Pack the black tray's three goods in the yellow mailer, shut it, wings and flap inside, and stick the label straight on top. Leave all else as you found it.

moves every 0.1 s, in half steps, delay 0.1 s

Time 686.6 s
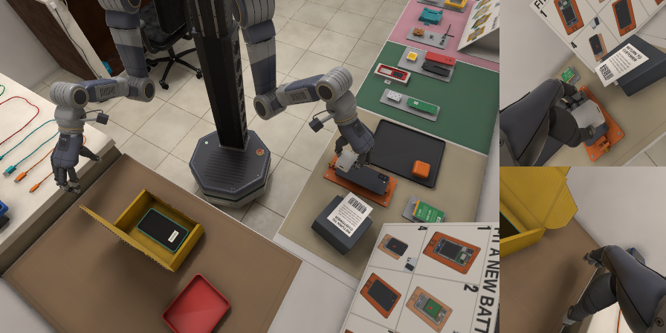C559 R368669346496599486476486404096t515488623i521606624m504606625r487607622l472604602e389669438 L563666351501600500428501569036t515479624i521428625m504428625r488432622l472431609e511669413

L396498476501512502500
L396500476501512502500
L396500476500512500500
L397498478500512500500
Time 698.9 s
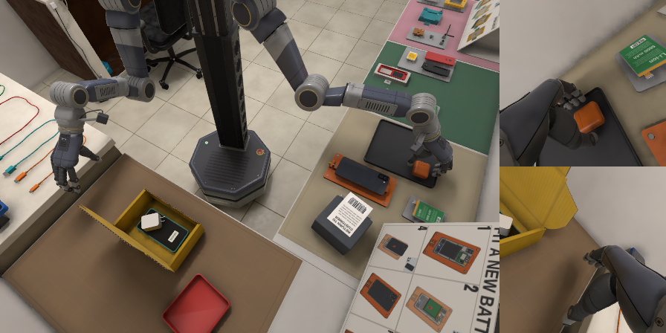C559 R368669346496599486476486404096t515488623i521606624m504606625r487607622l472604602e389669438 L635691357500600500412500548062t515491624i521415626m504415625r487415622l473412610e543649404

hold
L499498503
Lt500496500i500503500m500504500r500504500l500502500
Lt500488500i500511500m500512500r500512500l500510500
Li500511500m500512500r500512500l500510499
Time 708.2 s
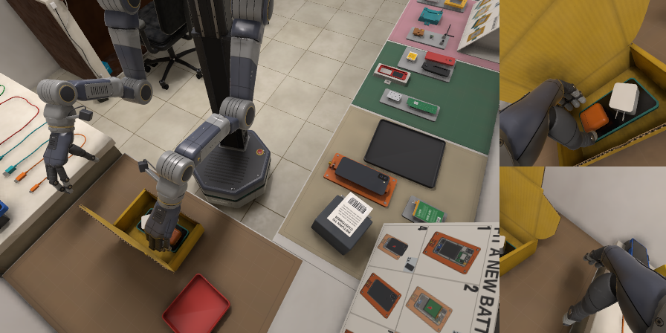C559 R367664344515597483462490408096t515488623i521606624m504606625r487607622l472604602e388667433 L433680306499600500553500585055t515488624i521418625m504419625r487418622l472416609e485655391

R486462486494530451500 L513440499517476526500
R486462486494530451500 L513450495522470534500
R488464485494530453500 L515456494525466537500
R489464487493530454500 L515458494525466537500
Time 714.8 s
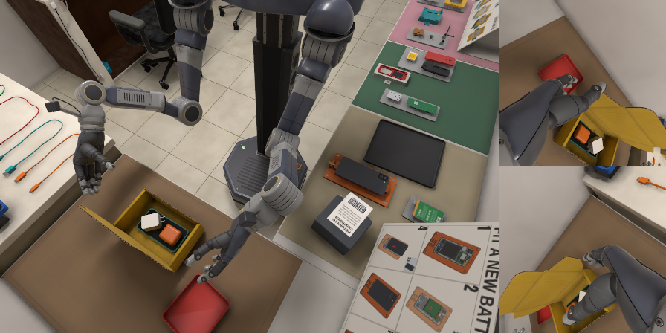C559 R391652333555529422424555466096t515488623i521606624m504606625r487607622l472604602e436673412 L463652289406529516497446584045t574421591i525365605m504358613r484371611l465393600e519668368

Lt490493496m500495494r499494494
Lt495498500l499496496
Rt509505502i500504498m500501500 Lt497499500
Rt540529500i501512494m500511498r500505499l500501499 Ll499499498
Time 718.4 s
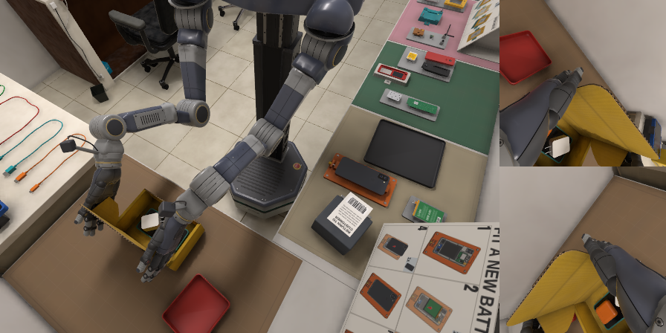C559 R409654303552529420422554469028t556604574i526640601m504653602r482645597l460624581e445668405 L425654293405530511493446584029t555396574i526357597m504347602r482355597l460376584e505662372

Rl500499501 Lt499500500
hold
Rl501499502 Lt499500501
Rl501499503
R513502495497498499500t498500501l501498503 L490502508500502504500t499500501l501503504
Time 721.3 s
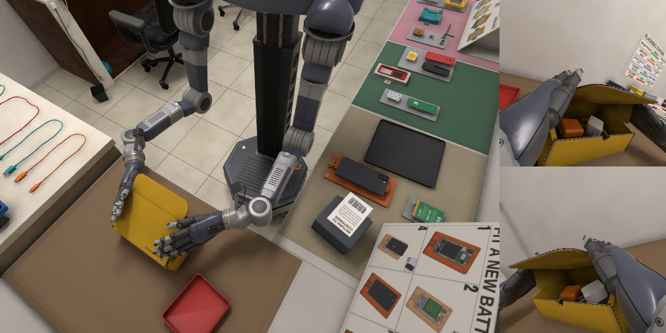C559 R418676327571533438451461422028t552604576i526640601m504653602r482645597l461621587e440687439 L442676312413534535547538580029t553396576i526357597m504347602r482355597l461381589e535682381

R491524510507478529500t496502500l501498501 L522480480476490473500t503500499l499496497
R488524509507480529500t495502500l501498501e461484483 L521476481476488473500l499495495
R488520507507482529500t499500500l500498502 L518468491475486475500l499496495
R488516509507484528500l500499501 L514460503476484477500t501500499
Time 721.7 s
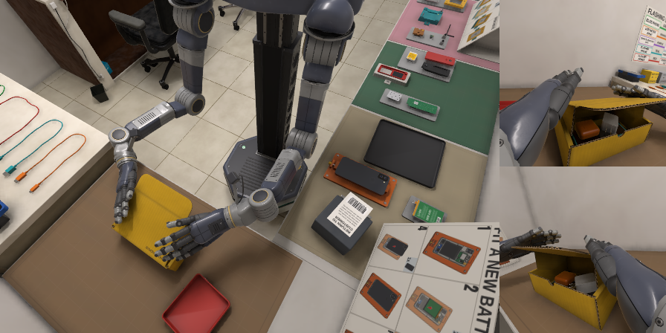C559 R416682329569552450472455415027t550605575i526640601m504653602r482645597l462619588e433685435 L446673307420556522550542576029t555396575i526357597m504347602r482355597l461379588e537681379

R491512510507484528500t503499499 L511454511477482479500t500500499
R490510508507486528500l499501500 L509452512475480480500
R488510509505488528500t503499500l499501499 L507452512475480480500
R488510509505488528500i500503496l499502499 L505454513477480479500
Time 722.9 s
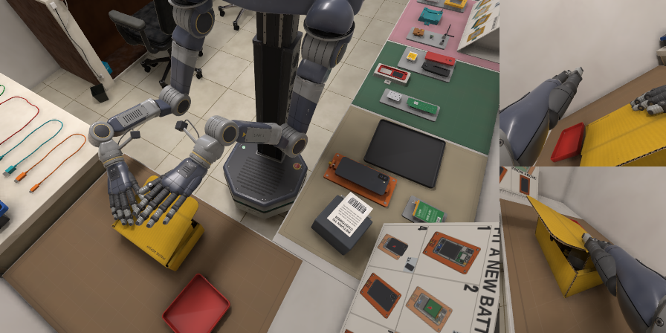C559 R407689334533590473521465409029t556604574i527642599m504653602r482645597l460623585e422678430 L440655315461580454542560568029t555396574i526357597m504347602r482355597l460378585e526680382

Ri500502497 L492498507493496494500
Ri500502497
hold
Ri500502497
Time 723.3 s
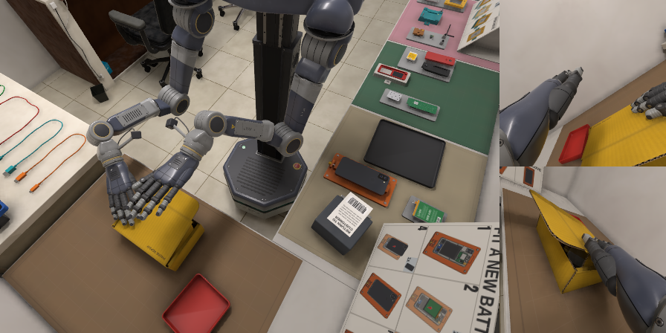C559 R405690334528592474525467409030t556604574i527643598m504653602r482645597l460623585e421678430 L437654317467579448542562567029t555396574i526357597m504347602r482355597l460378585e524679382

Rt502499500i500502496
Ri500501496
Rt501499500i500502496 Lt506503502i500502503m500501501
Lt521524515i499512512m501509508r501513511l500503504
Ri500500501 Lt519554534i498524520m501523517r503558523l503529518
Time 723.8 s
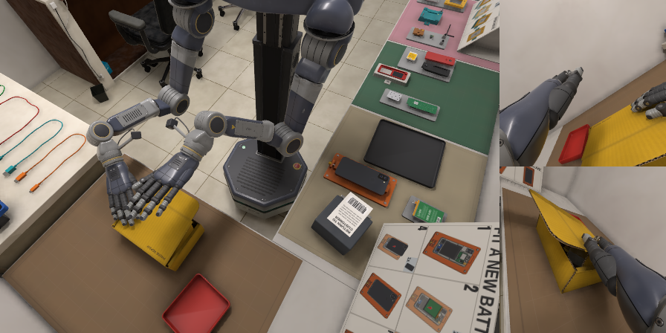C559 R405690334528592474525467409030t556604574i527644595m504654602r483645597l460623585e421678430 L438654317467579448542562567030t557397574i526357598m504347602r482355597l460378585e524679382

Rt502499501i500498503 Lt491579544i498532521m502537519r506594497l513569509
Rt503499501i500498503 Lt446589535i499522514m501535514r507583456l517575477
Lt443562516i499513507m501522506l511547460
Rt499500500m500499501 Lt465534501l507513468
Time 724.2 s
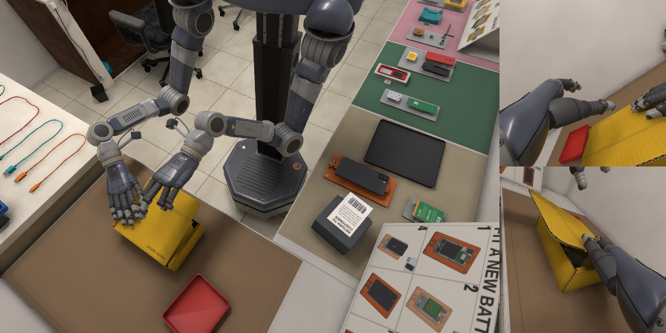C559 R405690334528592474525467409031t556604574i527644596m504654601r483645597l460623585e421678430 L438654317467579448542562567065t567463617i524386620m506379622r487439609l471432601e524679382

Rt499500500 Lt489513497r500501493l504501487
Rt499500500r499500501 Lt494505498r500499495l502500495
Rt499500501 L503510503i500501500l501500498
L504526505r500500498
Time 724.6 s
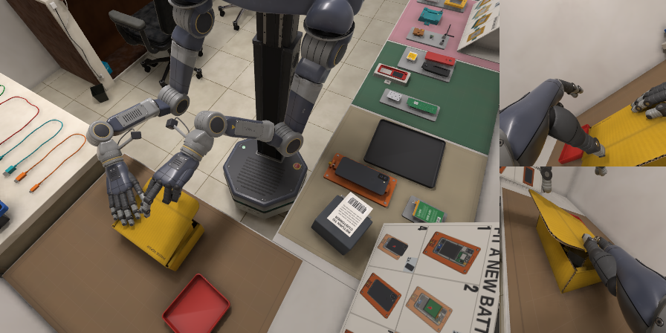C559 R405690334528592474525467409030t556604574i527644596m504654602r483645597l460623585e421678430 L438654317467579448542562567096t520511624i524393624m507393625r490461569l478461561e524679382

R510502492r500500499 L507538506
R515504477501500502500r501500500 L507546508
R523508454499502503500m500499501 L507542506t498500500
R530510434497504503500t500500499r501500500 L506534504t500501500
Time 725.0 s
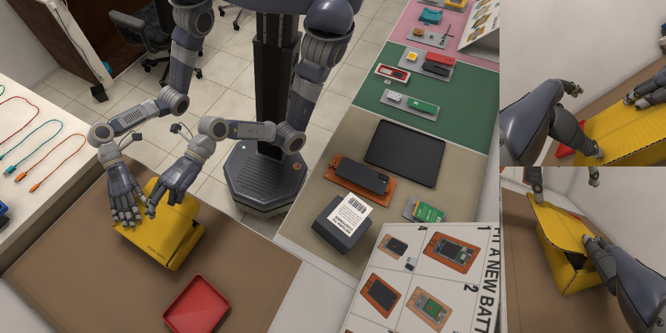C559 R407690331528593474525467409030t555604575i527643597m504653602r482645598l460623585e421677429 L438662318467579448542562567096t515512623i524394624m507394625r490460566l479461560e527682386

R530508439502504499500t501500499m500501500r500500499 L506528504t500501500
R527508459510504494500r499501498 L507528506
R519502484520502490500r499500499 L506530510498500501500
R514494503526500485500m500500499r499501498 L507534512t499503499
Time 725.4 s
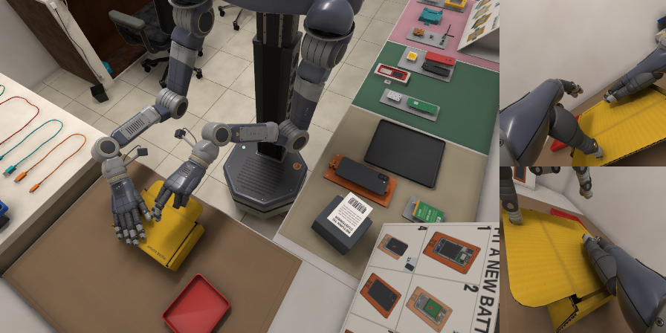C559 R411692320527593474522468408030t555604574i527643597m504654601r483645598l460623585e422674422 L439668319467579448542561567096t515511624i524394624m507394625r490460566l479461560e530684389

R510492509530500484500m500499500r500500499 L506542509496500501500
R509490507530498484500m500500499r500500498 L503554503495500504500t500507498
R507492506526498485500m500498503r500499499 L497552493
R506494504523498487500m500498502r499500497 L490542480498500501500t501507498
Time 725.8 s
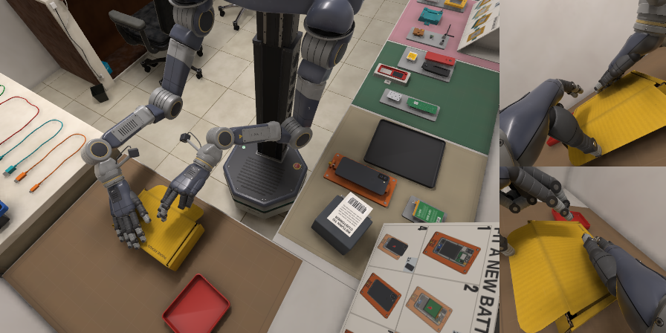C559 R414689320538592491519483403031t556604574i527643597m504655599r483646596l460623585e418668416 L440677321466577446541564565096t514509624i524394624m507394625r490460566l479461560e534687394

R506494504520498490500m500497503 L484516470500500500500e488492475
R506492504516498492500m500496505r499502495 L482484466505500496500
R505492507513498495500m501497504r500499502 L483460468509500494500t501494502
R507494508511498496500r501497505 L482448471510500494500t502491503
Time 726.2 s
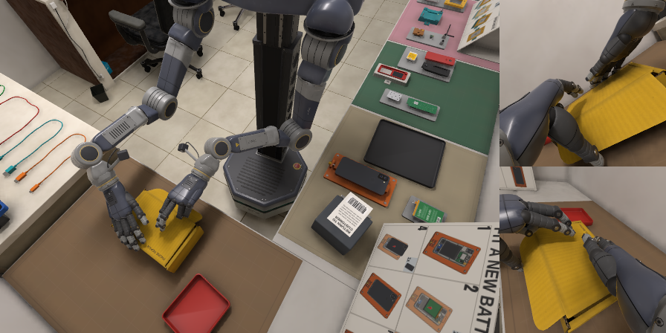C559 R414687321545589503518494402032t556604574i527643597m502657597r482647593l460624584e416663412 L437681315468579448542562567096t514522619i524394624m507394625r490460566l479461560e532685390

R507498506m503495507r501498504 L479450469514500492500t502490504
R507500506505498496500m503494507r500499501 L478460466516500492500t502491503
R507506506498496501500m503493508r500499502 L478474466516500492500t502489504
R504516505490496508500m504492509 L479488468514500492500t502486505
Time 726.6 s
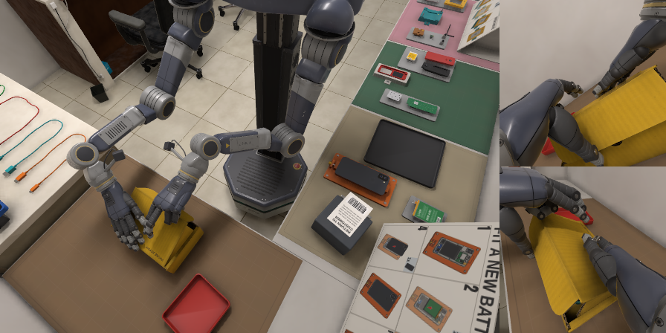C559 R414685321547588506517497401033t556604574i527645595m502657597r482646596l460624584e415661410 L434673310472585455545553572096t514520620i524394624m507394625r490460563l479461560e523678379

R504524505482496514500i500497504r501499502 L486492480511500496500t502485505r500500503
R505534507475496518500t499500501i499497504m504493508r501500500 L496488495506500498500t502486504
R504536505471498520500m504493508 L502486506502500499500t501488503r500499500
R503538503472498522500m505493508r500500499 L506484509
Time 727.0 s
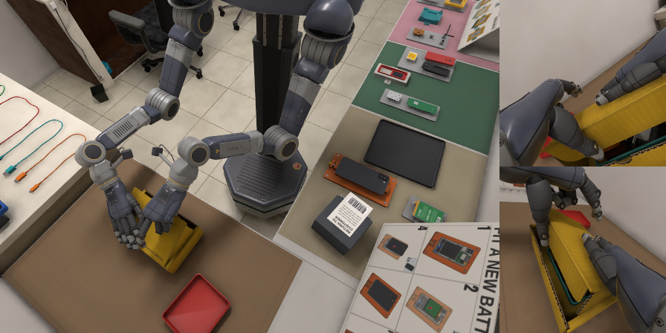C559 R414687320541591495518487402031t557604574i527645595m503654601r482645598l460623585e418667415 L431672305478590464548543577096t516514623i524394624m507394625r490460566l479461560e518672374

R500536500474498521500 L517476515
R499532498475496518500t499500501i500498502m505494505 L532466522t500491502
R499528496475498518500m504495505 L551458514t499492502
R499524496477498518500 L567452502t499498500
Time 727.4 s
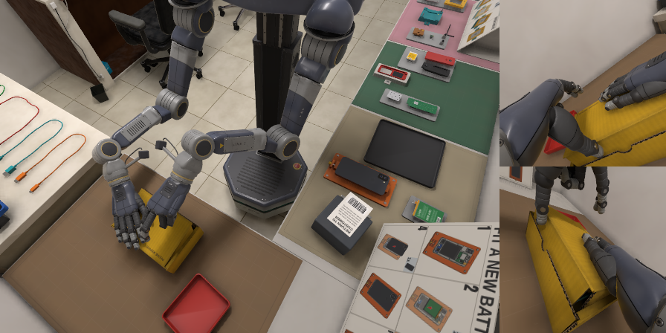C559 R413692318527593474521468407030t556604574i527644597m504653603r483644597l460623585e423675422 L434669308478591464548543577096t517511623i524394624m507394625r490459566l479461560e520674375

R499520498480498514500m504495505 L577450489t499506499
R503516501485498512500i499498502 L580456479t499507498
R503512503490498508500 L569466479
R503512503493498505500m504496504 L554474483
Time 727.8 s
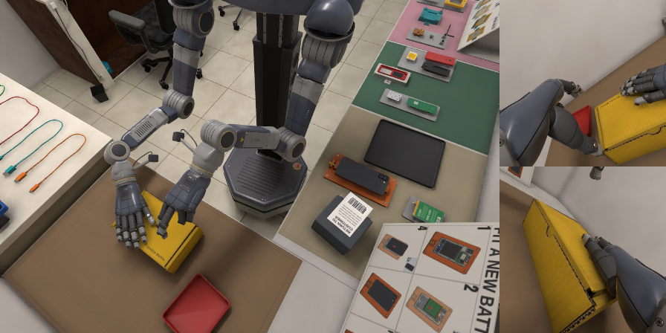C559 R411696315516589457525455415029t555604575i527643597m504652603r483645597l460623585e427679426 L450658306477590464548543577096t515510624i524394624m507394625r490459566l479461560e525675374

L531484490t500501500
R504508505499498503500t501500500 L512492497t500501500
Rm503497503
Rt501499500i500500501
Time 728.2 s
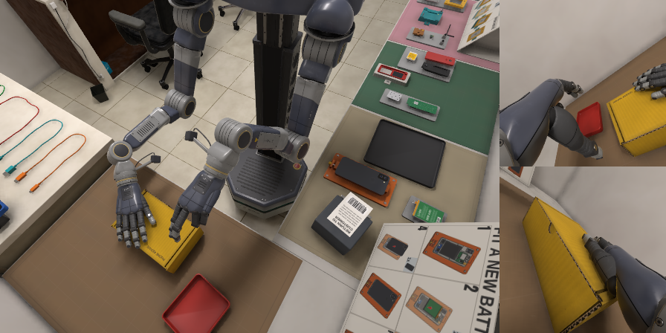C559 R411696315514588454526452416028t555604575i526642598m505652604r483645597l460623585e427679427 L458654304477590464548543577096t515512623i524394624m507394625r490459566l479461560e527675372

Rm502498503
Rt501500500i501500500
Rt501500500i500497503m501498502
Ri500500499m501497503
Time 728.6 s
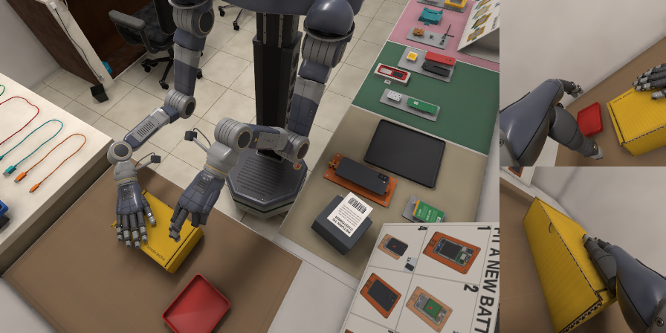C559 R411696315514588454526452416029t555604575i526643598m506652604r483645597l460623585e427679427 L458654304478591464548542577096t515512623i524394624m507394625r490459566l479461560e527675372

Rm501498502
Rt501500500i501501497m500499501
Ri502501497
Rt501500500i502501497m500499500
Ri502501497
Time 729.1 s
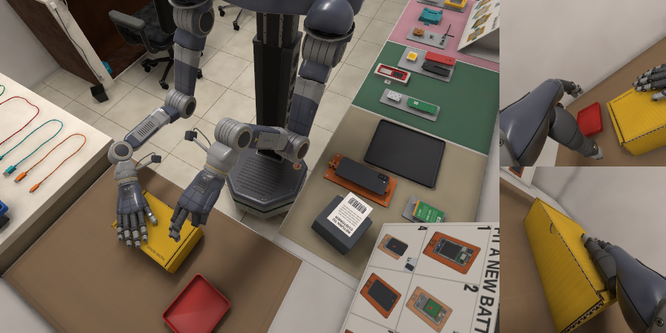C559 R411696315514587454526452417029t557603574i526642598m505652603r483645597l460623585e428680427 L458654304478591464548543577096t515512623i524394624m507394625r490459566l479461560e527675372

Rt498500500i502501496m500499500
Rm500498502
hold
Rt499500500i500500501m499498502
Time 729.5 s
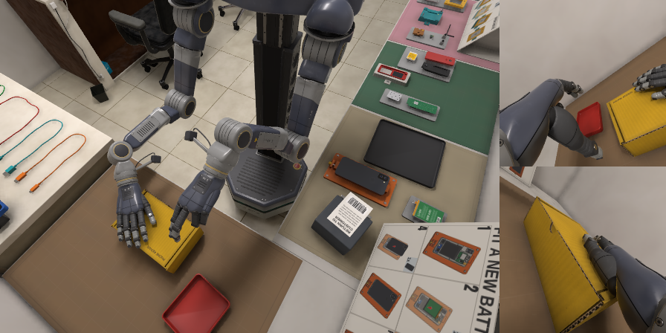C559 R411696315514588454527452416029t554604574i527643595m505652602r483645597l460623585e427679427 L458654304478591464548542577096t515512623i524394624m507394625r490459566l479461560e527675372

Rt501500500i499499503m499498503
hold
Rt501500500i499500500
Rm499499501
Rm500500501
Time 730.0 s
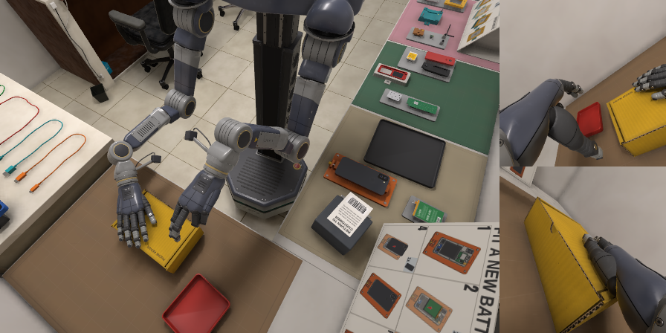C559 R411696315514588454527452417029t554604574i527643597m504653603r483645597l460623585e427679427 L458654304478591464548543577096t515512623i524394624m507394625r490459566l479461560e527675372

Rt501500500
Rm500499501
Rt501499500m500496504
Rt501500500m500495505
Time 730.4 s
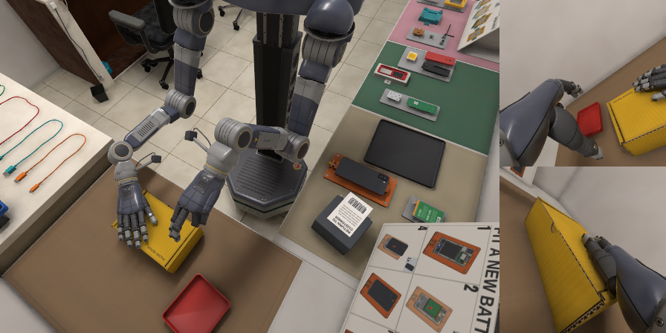C559 R411696315514588454527452417030t556604574i526643596m504653603r483645597l460623585e427680427 L458654304478591464548543577096t515512623i524394624m507394625r490459566l479461560e527675372

Rm500500499
Rt501500500
Rm500501498
R501506502503500501500m500501498
Rt500500501
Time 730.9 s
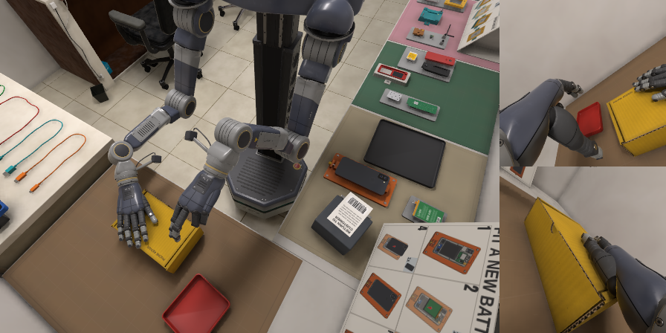C559 R411696315514587454527452417030t557604574i526643596m504653603r483645597l460623585e428680427 L458654304478591464548543577096t515512623i524394624m507394625r490459566l479461560e527675372

Rm500500498
Rt498500501m500500498
Rm501500497
hold
R501504504m500499498
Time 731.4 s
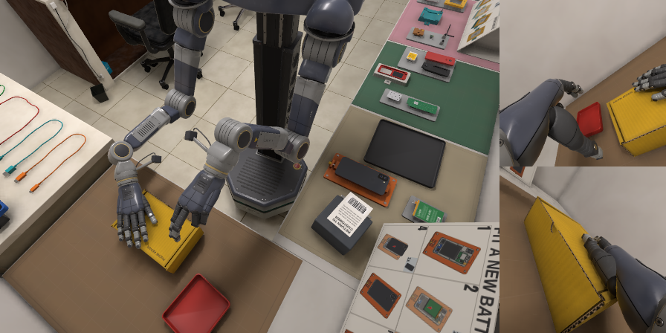C559 R411696315514588454527452417030t555604575i526643596m504654602r483645597l460623585e427679427 L458654304478591464548542577096t515512623i524394624m507394625r490459566l479461560e527675372

Ri500499501m500502495
Ri500499502m500501500
Rt500500499m500502500
Ri501499501
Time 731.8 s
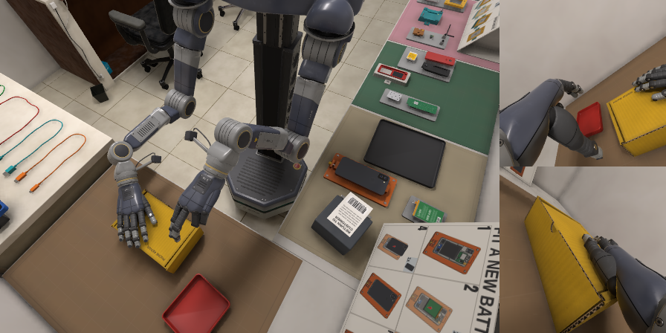C559 R411696315514588455527453416031t555604575i526644596m505655598r483645597l460623585e427679427 L458654304478591464548542577096t515512623i524394624m507394625r490459566l479461560e527675372

Rm500498503
Rt500501500
Rt501500500
Rt500500501i500499502m500499502
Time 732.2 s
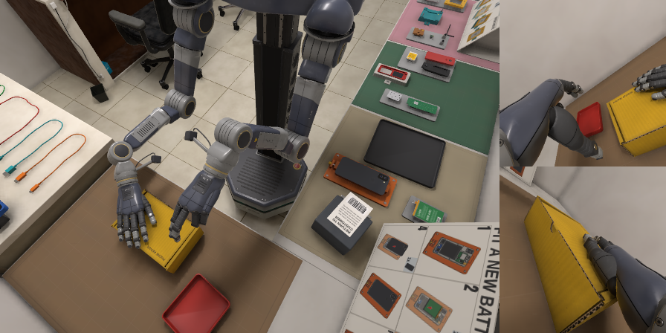C559 R411697315514588455527453416030t555604574i527644596m505654601r483645597l460623585e427679427 L458654304478591464548542577096t515512623i524394624m507394625r490459566l479461560e527675372

Rt501499501
Rm500499502
Ri501500500
Rm500499501
hold
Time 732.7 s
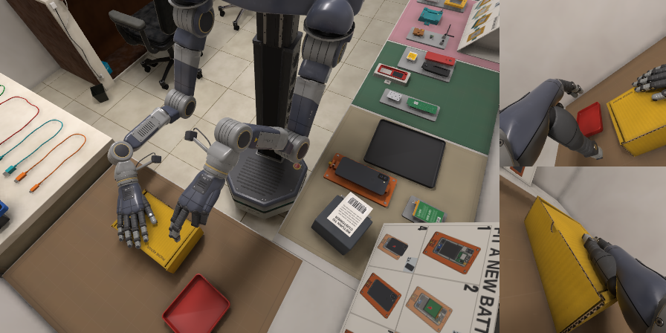C559 R411696315514588454527452416030t555604575i527644597m504654601r483645597l460623585e427679427 L458654304478591464548542577096t515512623i524394624m507394625r490459566l479461560e527675372

hold
Ri499500500
hold
Rm500498502
Rt501500500i500499501
hold
hold
Rm500498502
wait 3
Rm500498503
hold
hold
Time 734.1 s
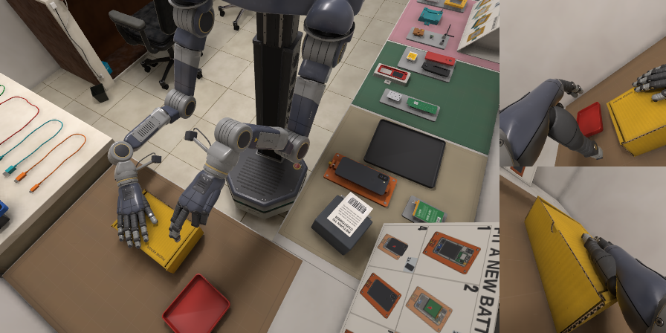C559 R411696315514588454527452416030t557604574i527644596m504654601r483645597l460623585e427680427 L458654304478591464548542577096t515512623i524394624m507394625r490459566l479461560e527675372

Rm500498502
Ri500499501
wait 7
Rm501498503
Rt499500499i501499501
hold
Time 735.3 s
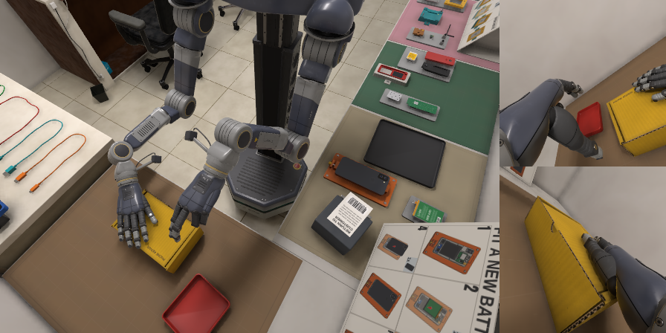C559 R411696315514588454527452416030t556604574i527644597m504654602r483645597l460623585e427680427 L458654304478591464548542577096t515512623i524394624m507394625r490459566l479461560e527675372

Rt499500500m500496503
Rt502500500i500499501m500496504
Rt503499500m500498502
Rt499500500m500498502
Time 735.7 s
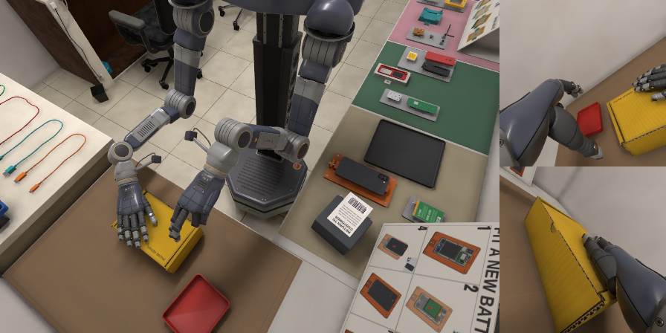C559 R411696315514588454527452416030t556604574i527643597m504653602r483645597l460623585e427679427 L458654304478591464548542577096t515512623i524394624m507394625r490459566l479461560e527675372

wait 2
Rt499500500i499499501
hold
Rt501500501
hold
Rt499500500
Rt500499500
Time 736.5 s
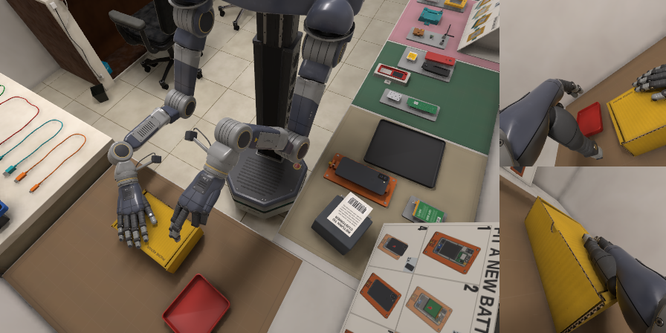C559 R411696315514588454527452416030t555604574i526643597m504653602r483645597l460623585e427679427 L458654304478591464548543577096t515512623i524394624m507394625r490459566l479461560e527675372

Rt501499500
Rt501500500
Rt502500500m500498503
Rt501500500i500499502
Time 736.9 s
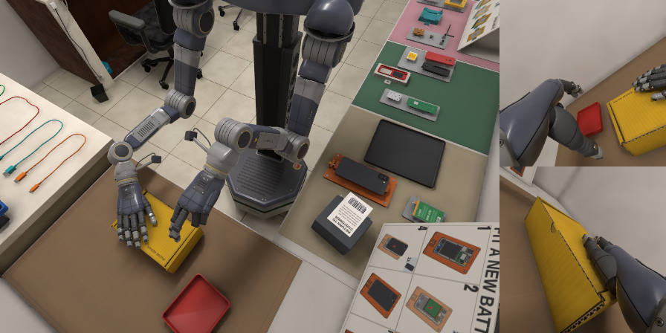C559 R411696315514588454527452416030t555604574i526643597m504653602r483645597l460623585e427679427 L458654304478591464548542577096t515512623i524394624m507394625r490459566l479461560e527675372

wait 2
Ri501500500m500498502
Rm500499501
hold
Rm501498502
Ri500500499
hold
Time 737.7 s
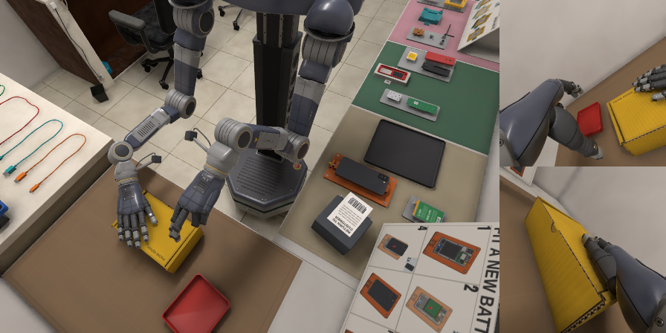C559 R411696315514588454527452416030t556604574i527644597m504654602r483645597l460623585e427680427 L458654304478591464548542577096t515512623i524394624m507394625r490459566l479461560e527675372

Ri500499501
hold
Rt499500500m500497503
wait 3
R500498506502500499500t501500500 L513498501502494506500t500489502i500510502m500506500
